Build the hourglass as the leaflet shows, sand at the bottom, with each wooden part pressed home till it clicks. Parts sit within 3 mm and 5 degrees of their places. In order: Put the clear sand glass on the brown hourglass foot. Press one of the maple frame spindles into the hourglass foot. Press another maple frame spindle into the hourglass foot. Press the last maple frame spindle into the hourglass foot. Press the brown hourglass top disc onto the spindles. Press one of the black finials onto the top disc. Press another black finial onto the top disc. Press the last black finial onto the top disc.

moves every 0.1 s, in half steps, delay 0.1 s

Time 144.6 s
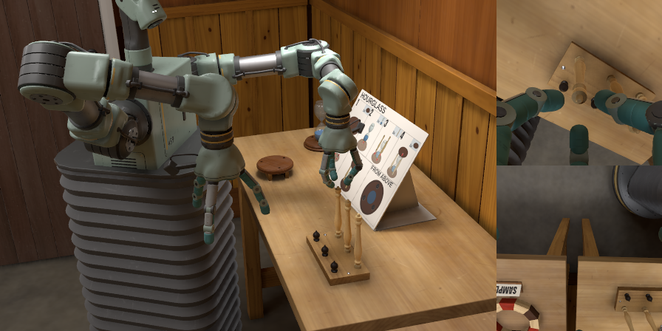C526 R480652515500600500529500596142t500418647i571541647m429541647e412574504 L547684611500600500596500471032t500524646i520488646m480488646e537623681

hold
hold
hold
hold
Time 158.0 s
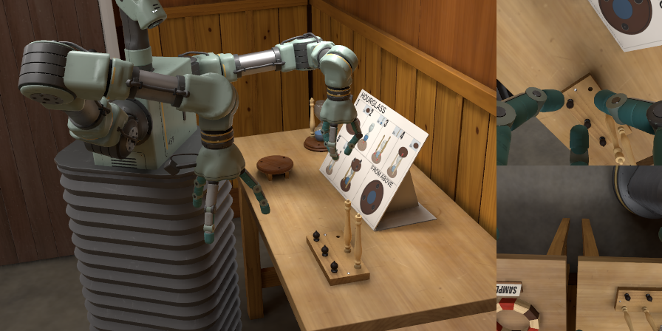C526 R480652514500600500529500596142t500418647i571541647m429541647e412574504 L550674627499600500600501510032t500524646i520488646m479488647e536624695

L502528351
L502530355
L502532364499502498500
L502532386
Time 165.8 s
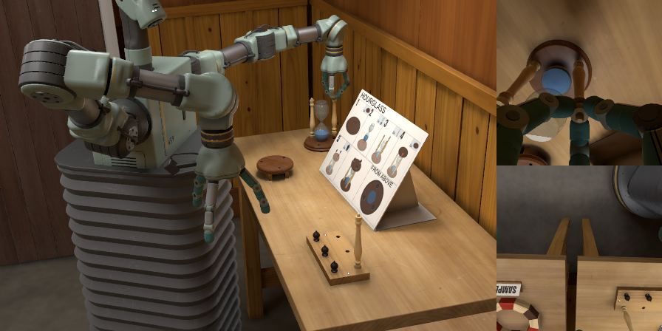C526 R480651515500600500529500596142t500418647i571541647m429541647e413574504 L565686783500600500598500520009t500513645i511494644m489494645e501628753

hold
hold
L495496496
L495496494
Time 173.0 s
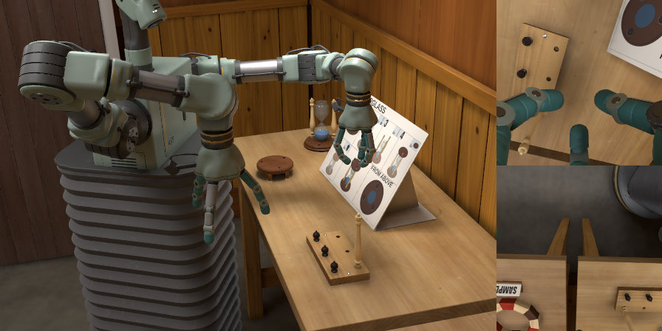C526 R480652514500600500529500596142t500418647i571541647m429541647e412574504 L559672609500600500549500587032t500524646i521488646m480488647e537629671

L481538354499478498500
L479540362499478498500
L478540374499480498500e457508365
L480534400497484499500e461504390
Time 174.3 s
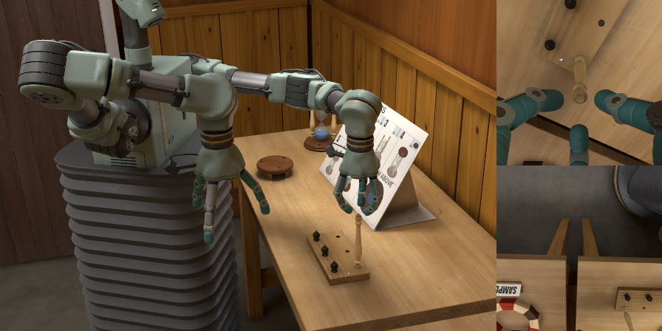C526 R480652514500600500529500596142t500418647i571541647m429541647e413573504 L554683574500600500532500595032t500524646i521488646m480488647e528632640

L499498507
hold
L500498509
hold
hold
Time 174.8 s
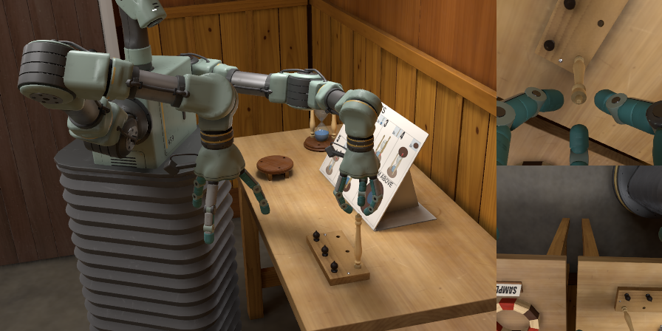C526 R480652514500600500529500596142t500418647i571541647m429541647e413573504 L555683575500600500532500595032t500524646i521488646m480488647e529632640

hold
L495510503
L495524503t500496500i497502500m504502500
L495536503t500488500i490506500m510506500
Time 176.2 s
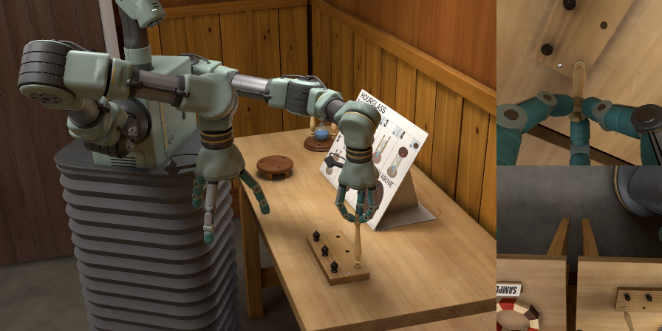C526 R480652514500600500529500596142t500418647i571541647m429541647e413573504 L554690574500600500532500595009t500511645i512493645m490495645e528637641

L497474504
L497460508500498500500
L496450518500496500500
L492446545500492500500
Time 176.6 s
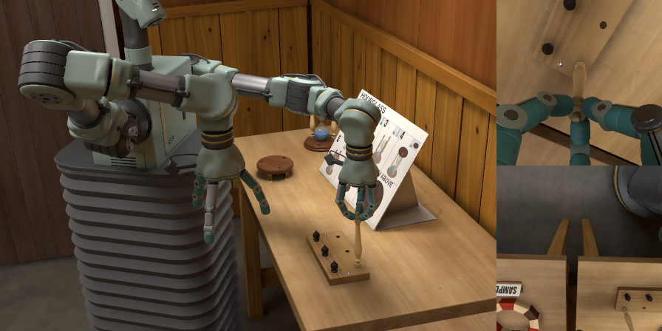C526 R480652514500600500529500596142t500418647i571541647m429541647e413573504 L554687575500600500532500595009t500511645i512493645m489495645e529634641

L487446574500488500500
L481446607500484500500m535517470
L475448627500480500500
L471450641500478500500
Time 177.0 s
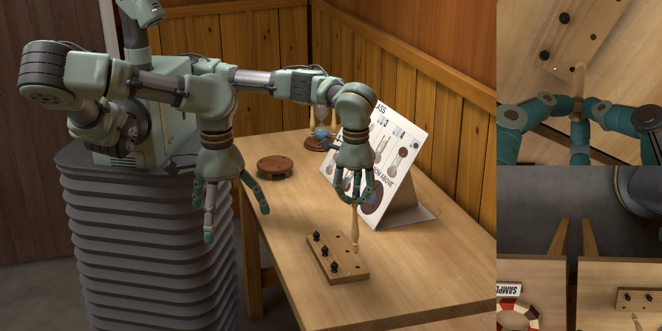C526 R480652514500600501529500596142t500418647i571541647m429541647e413573504 L552679585500600500526500597009t500511645i512493645m489495645e534631656

L468452647501478502500
L467454650501476502500
L467456650501476502500
L468462652501476502500
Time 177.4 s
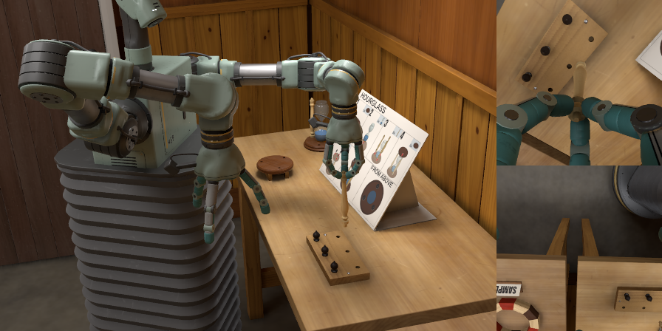C526 R480652515500600500529500596142t500418647i571541647m429541647e412573504 L548672607500600500514500599009t500511645i512493645m490495645e537629678

L469466653501476502500
L471470654501478502500i464520468m535516471
L474476655501478502500e470486643
L476482654500478500500e461492644
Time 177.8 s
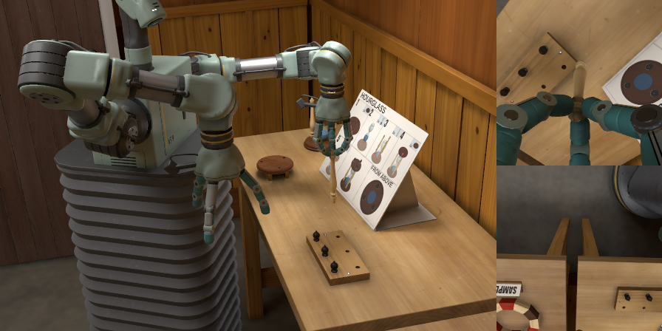C526 R480652514500600501529500596142t500418647i571541647m429541647e412573504 L544667629500600499502501600009t500511645i512493645m490494645e535628700

L478488655502476499500
L481494656502476499500
L487498658501476502500
L491506658501476502500
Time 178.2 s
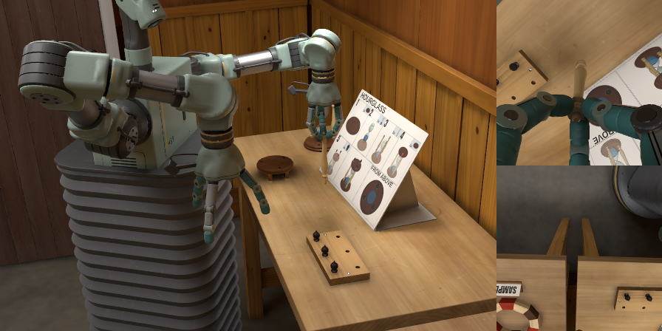C526 R480651515500600500529500596142t500418647i571541647m429541647e412574504 L541666653501600500489500599009t500510645i512493645m490494645e527627722

L495510656501478502500
L497514657500476500500
L499516656500478500500
L501520655500476500500
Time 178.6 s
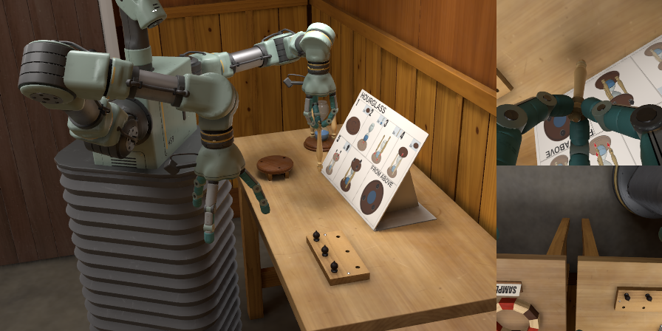C526 R480652515500600500529500596142t500418647i571541647m429541647e412574504 L541668676500600499477501597009t500510645i512493645m490494645e514629741

L504522653502478499500m536516470
L506524652503476501500
L509524653503476501500
L509526653500476500500
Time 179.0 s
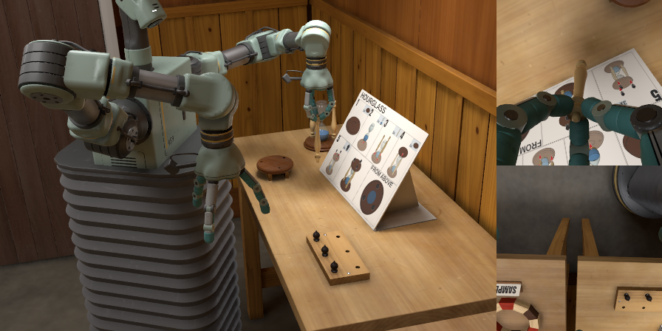C526 R480651515500600500529500596142t500418647i571541647m429541647e413574504 L542671700500600500466500594009t500510645i512493645m490494645e498630755

L509526653502476499500
L509528653502478499500
L511526652502478499500t501474482i464521467m536516470
L511528652502478499500
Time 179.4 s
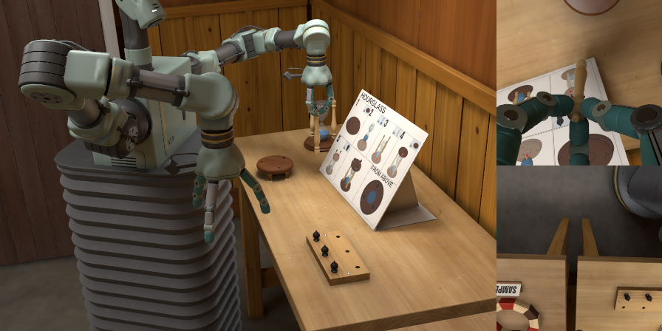C526 R480651515500600500529500596142t500418647i571541647m429541647e413574504 L544676723500600500454500589009t500510645i512493645m490494645e485629762

L512528651502476499500
L512530651502476499500
L512528651502476499500
L511528643502478499500
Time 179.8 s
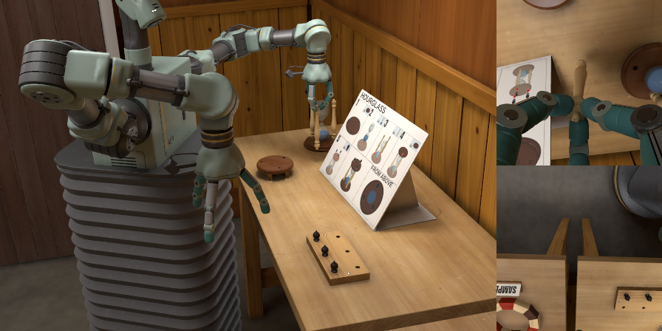C526 R480651515500600500529500596142t500418647i571541647m429541647e413574504 L546681746500600500444500583009t500510645i513493645m490494645e479629765

L510526630502480499500
L508520604502484499500
L506514573502488499500
L501506542
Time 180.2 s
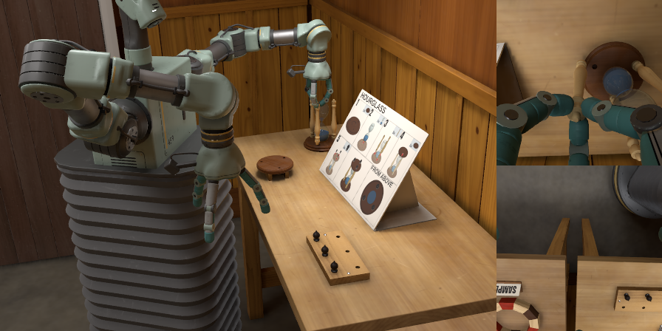C526 R480651515500600500529500596142t500418647i571541647m429541647e413574504 L548685765500600500436500577009t500510645i513493645m490494645e478629765

hold
L498498505
hold
hold
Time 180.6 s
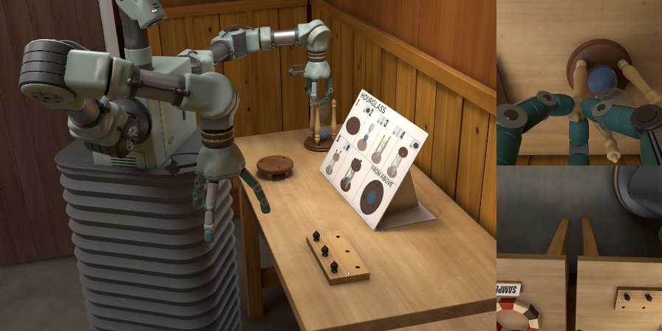C526 R480651515500600500529500596142t500418647i571541647m429541647e413574504 L549686769500600500434500575009t500510645i513493645m490494645e478629765

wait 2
Lt501474482i463520467m535515471
L497496495
hold
L497496495
hold
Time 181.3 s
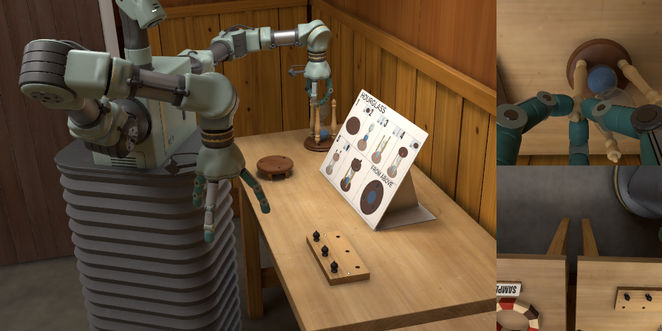C526 R480651515500600500529500596142t500418647i571541647m429541647e413573504 L549686768500600500434500575009t500510645i513493645m490494645e478629765

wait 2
L501498497t501475483i463520467
L504500495
L506502495
L504506495
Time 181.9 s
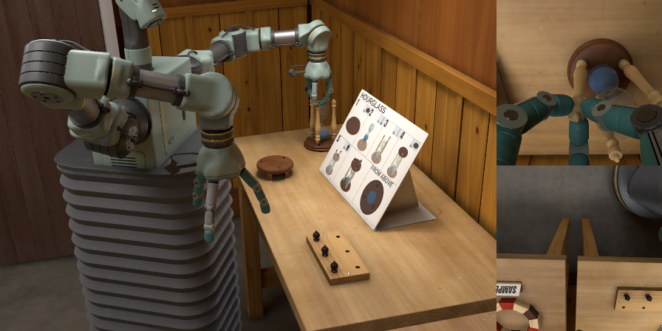C526 R480651515500600500529500596142t500418647i571541647m429541647e413573504 L549686768500600500434500575009t500510645i512493645m490494645e479629765

L503510496
L499512498499500498500
L497510504496500497500
L493508508495500498500
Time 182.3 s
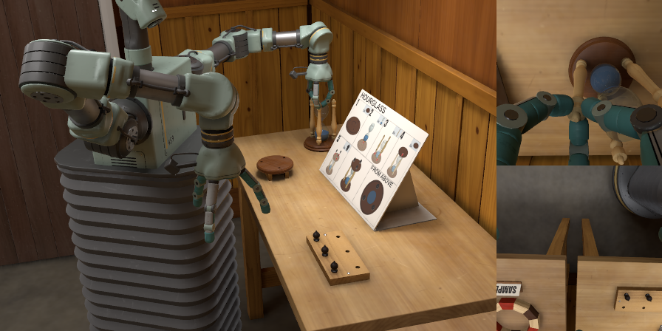C526 R480651515500600500529500596142t500418647i571541647m429541647e413573504 L550688768500600500434500575009t500510645i512493645m490494645e479630765

L493506513492500497500
L492506511492500497500
L495508507
L496510505496500497500
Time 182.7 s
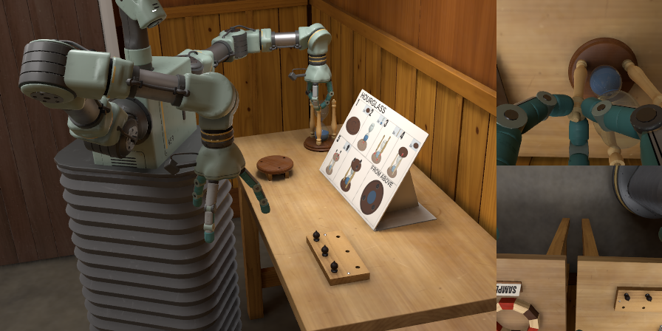C526 R480651515500600500529500596142t500418647i571541647m429541647e413573504 L549689769501600496434503575009t500510645i512493645m490494645e478630765

L498512501
L497514499
L497518499t501475483i463519466m535515472
L497520499t501475483
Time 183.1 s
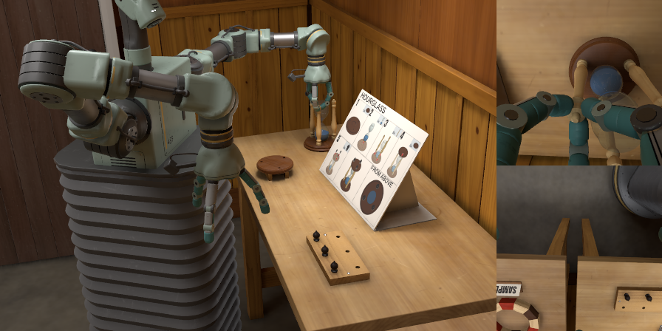C526 R480652515500600500529500596142t500418647i571541647m429541647e413573504 L549690769502600495434505575009t500510644i512493645m490494645e478630766

L498520501t501476484
L498500501t500474481i465521469m534520468
hold
hold
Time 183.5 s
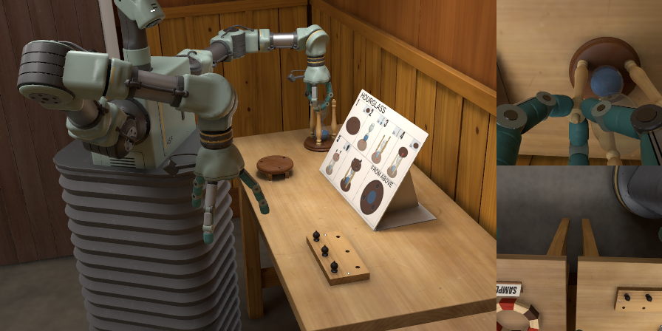C526 R480652514500600500529500596142t500418647i571541647m429541647e413574504 L549690769503600495434505575008t500510644i512493645m490494645e478630765

L498500501
hold
Li464520469m534519470
Lt500476484i467518473m532517474
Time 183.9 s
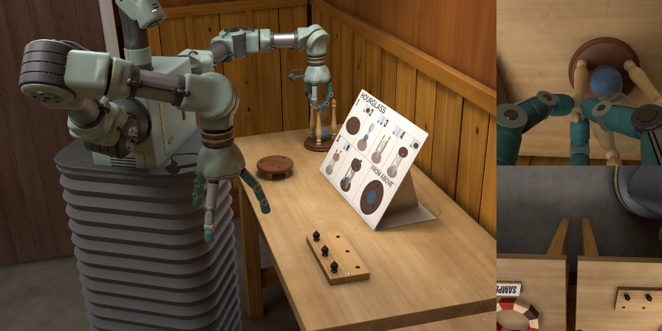C526 R480651515500600500529500596142t500418647i571541647m429541647e413573504 L549690770502600495434505575008t500510644i513493645m490495645e478630766

Lt500488493i483509490m516509490
L497498499t500501500i500501500m500501500
L497496499t500502500i501500500m499499500
Lt500502500i502499500m498499500
L497498499t500503500i502498500m498498500
Lt500506500i504497500m495497500
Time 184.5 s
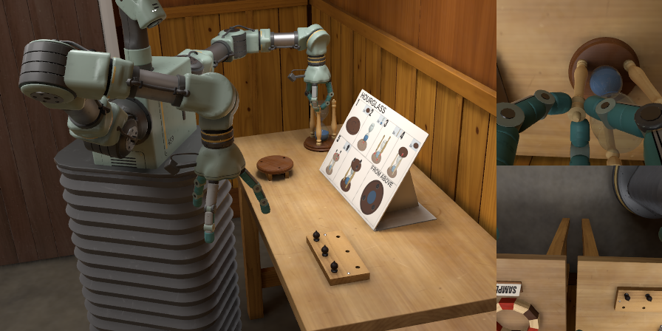C526 R480651515500600500529500596142t500418647i571541647m429541647e413573504 L549690770502600495434505575015t500514645i516492646m487493645e478630766

Lt500507501i504497500m495496500
Li502498501m496497501
Lt500503501m497498501
hold
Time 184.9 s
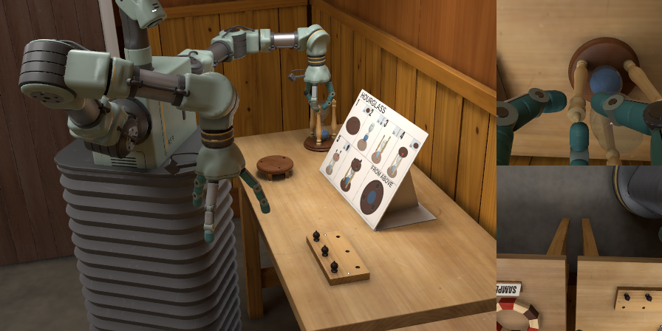C526 R480651515500600500529500596142t500418647i571541647m429541647e413573504 L549690770502600495434505575027t500521646i519489647m482489646e478630766

Lt500503501i502499500m497498501
L497494499t500511501i509495500m490494501
L497490499t500519500i516491500m484491500
L497484499t500524500i522488500m479488500
L497476499t500526500i524486500m477486500
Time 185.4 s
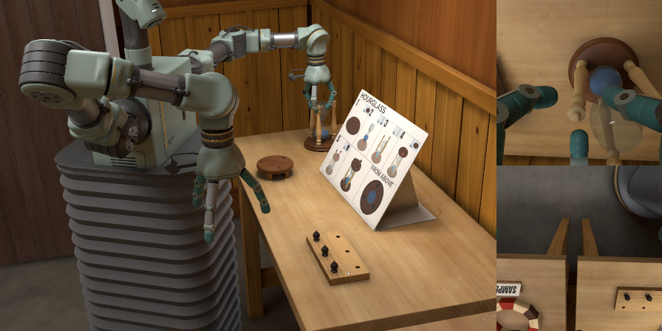C526 R480651515500600500529500596142t500418647i571541647m429541647e413573504 L549690770502600495434505575061t500540647i533481647m467481647e478629766

L497470499t500526500i525486500m476486500
L497466499t500524500i524486500m475486500
L495464496t500520499i518490499m482490499
L494464492500502500500i510494499
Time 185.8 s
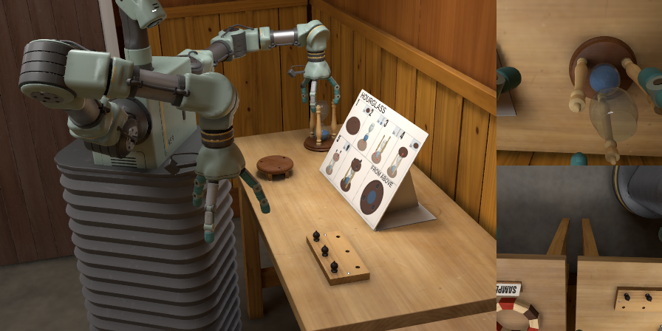C526 R480651515500600500529500596142t500418647i571541647m429541647e413573504 L549685770502600495434505575126t500571647i561465647m439465648e478629766

L490466485
L485468480501504502500t500502500
L479472473501504502500t500500501
L475476465501506502500t500499500
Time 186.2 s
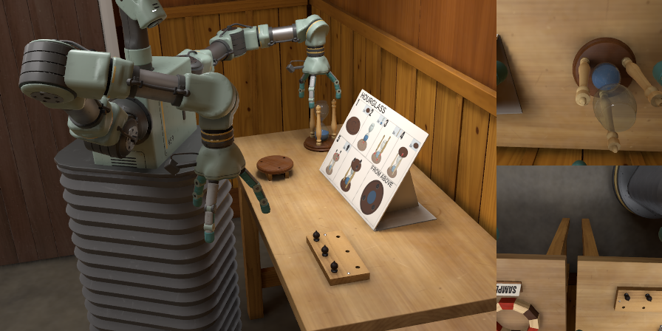C526 R480651515500600500529500596142t500418647i571541647m429541647e413573504 L548681767501600495435504576135t500576647i565463647m435463647e477628766

L470484459502506499500
L466494452502506499500
L461504450502506499500
L459516447500506500500
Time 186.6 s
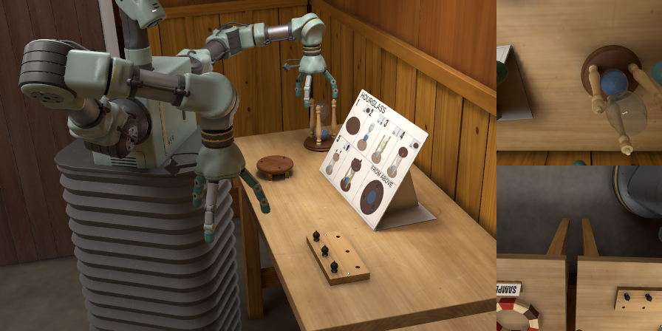C526 R480651515500600500529500596142t500418647i571541647m429541647e413573504 L543680761501600496438504578134t500575646i565463647m435463647e472627767

L456524446500508500500
L456530446501508502500
L455534447501508502500
L456538449501508502500
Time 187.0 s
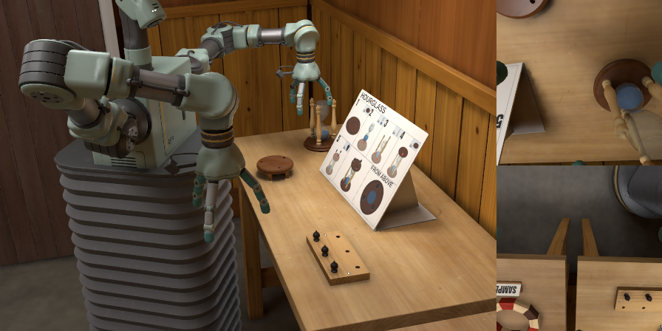C526 R480651515500600500529500596142t500418647i571541647m429541647e413573504 L537684753501600497441503581134t500575646i565463647m435463647e467626769

L455540451500508500500
L453540452500508500500
L453540452500508500500
L452542455500508500500
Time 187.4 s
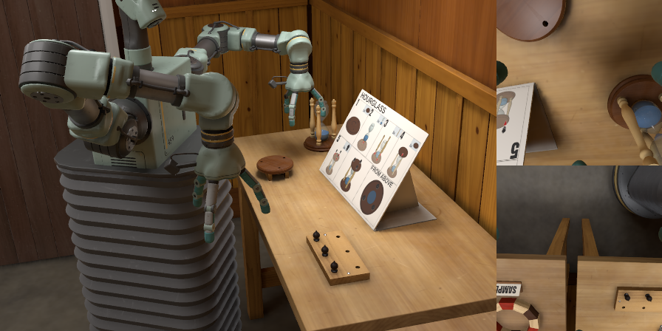C526 R480651515500600500529500596142t500418647i571541647m429541647e413573504 L531691746501600498444502583134t500575646i565463647m435463647e464625769

L454542454500508500500
L454542454500508500500e488508504
L452542455500508500500
L453540457502508499500
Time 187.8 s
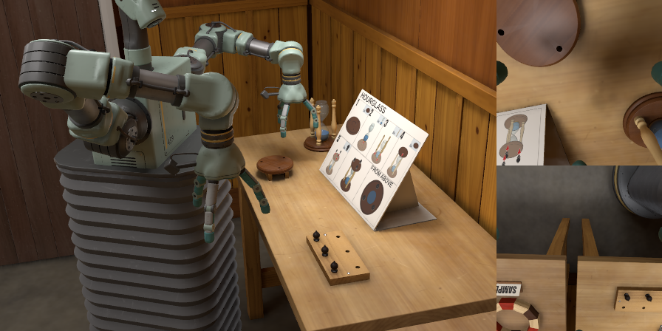C526 R480651515500600500529500596142t500418647i571541647m429541647e413573504 L524697739500600498448502585134t500575646i565463647m435463647e461626770

L453542457503508501500
L452542455503508501500
L452542455501508502500
L453540457500508500500
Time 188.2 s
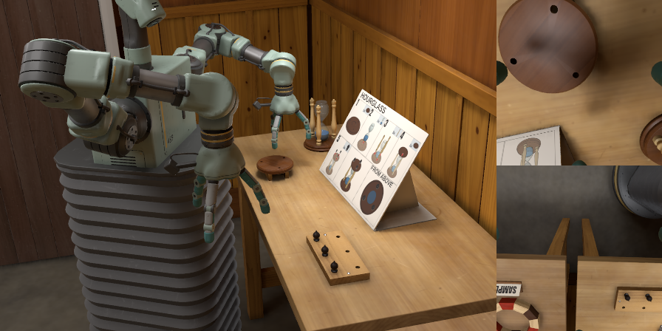C526 R480651515500600500529500596142t500418647i571541647m429541647e413573504 L517704733500600500451500587134t500575646i565463647m435463647e460626770

L458536461500506500500
L459532465500506500500
L465526471
L472522476500504500500
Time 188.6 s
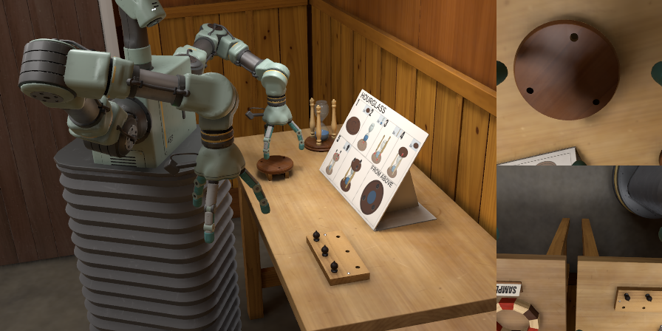C526 R480651515500600500529500596142t500418647i571541647m429541647e413573504 L511710727500600500454500589134t500575646i565463647m435463647e461626770

L477516482
L485510488
L489504492500502500500
hold
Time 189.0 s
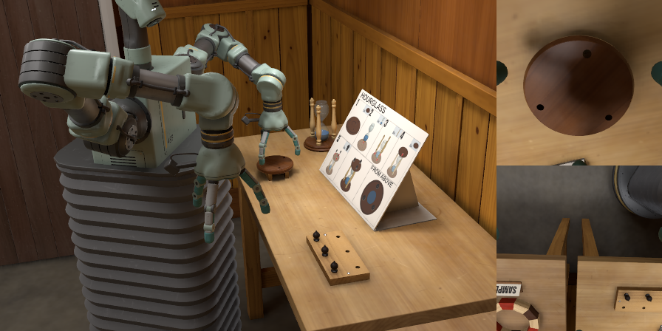C526 R480651515500600500529500596142t500418647i571541647m429541647e413573504 L508712725500600500455500589134t500575646i565463647m435463647e461627770

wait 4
L498498501
hold
hold
L501508502
L501518502
L503536501
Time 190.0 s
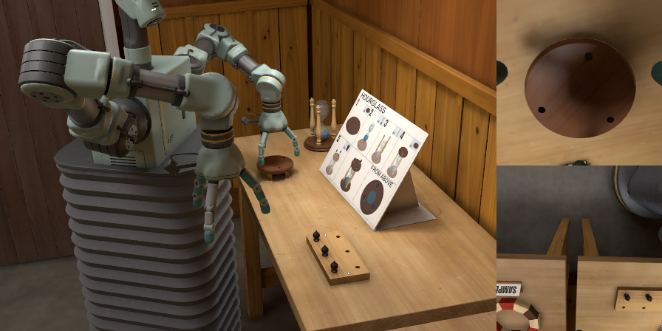C526 R480651515500600500529500596142t500418647i571541647m429541647e413573504 L508713725500600500456500590134t500575646i565463647m435463647e462627770

L503546501t500496500i497502500m504502500
L502548499t500489500i490505500m509505500
L499540498t500491502i489506503m511507503
L497524499t500500501i499500500m501501500
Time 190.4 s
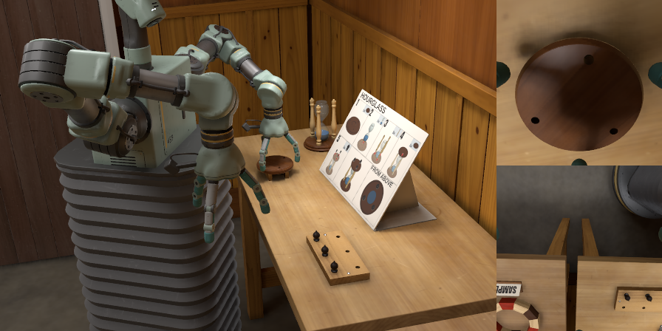C526 R480651515500600500529500596142t500418647i571541647m429541647e413573504 L509720725500600500456500590121t500568647i559466647m441466647e465628769

L497512499t500501501i496503501m504502501
Lt500485502i477514500m523513500
Lt500469500i458524495m541524494
Lt500463497i451528490m548527489
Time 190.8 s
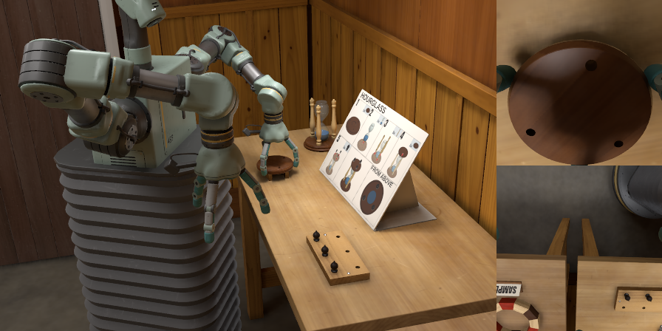C526 R480651515500600500529500596142t500418647i571541647m429541647e413573504 L509722725500600500456500590116t500568648i557468648m444468648e466629769

Lm547526490
L498498501t500464498
Lt500466498i454526491m545526490
Lt500469499i457524493m542524493
Lt500472500i461522495m538522495
L498496501t500476500i465520497m534520496
L498484501t500477501i467519498m532519497
L501468502502502499500t500478501i468518498m531518498
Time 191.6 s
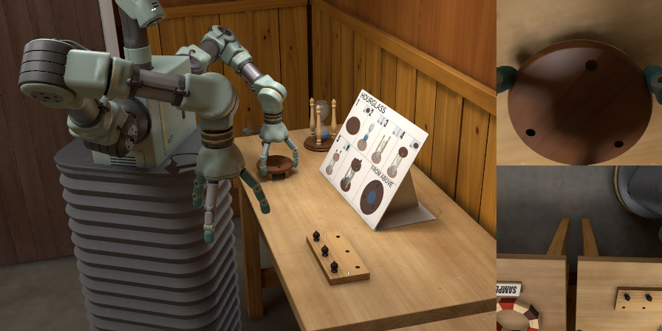C526 R480652515500600500529500596142t500418647i571541647m429541647e413573504 L509722725500600500456500590115t500567647i557468647m444468647e466628769

L514440513502510499500i468517498m531517498
L531416529500518500500
L551398550500524500500
L566388567500528500500
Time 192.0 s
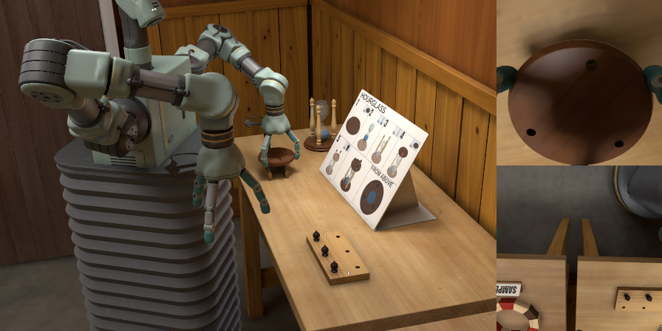C526 R480651515500600500529500596142t500418647i571541647m429541647e413573504 L513712728500600500462500592115t500567647i557468647m444468647e462626770

L576386578500532500500e494496501
L581388587500532500500
L582392590500534500500
L583398597500534500500
